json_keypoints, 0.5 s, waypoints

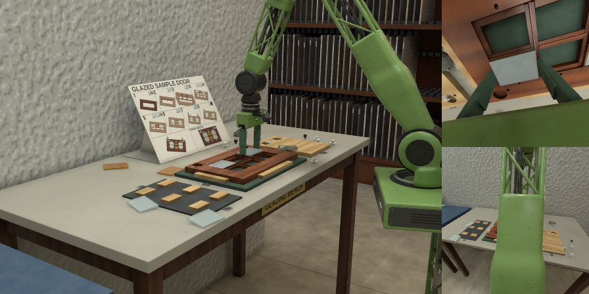R 613 -148 32, 0 0 -100, 40 92 0, 82. Base. Camera 364 1616 497, 19 -95 -25, -98 -20 0
{"arm": {"points": [612.7, -148.0, 152.3, 592.1, -194.6, 32.3, 632.9, -101.0, 32.4]}, "base": [0.0, 0.0, 0.000]}

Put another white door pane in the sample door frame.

{"arm": {"points": [612.6, -148.3, 148.8, 593.3, -192.2, 28.7, 631.7, -104.0, 28.8]}, "base": [-0.1, -0.2, 0.000]}
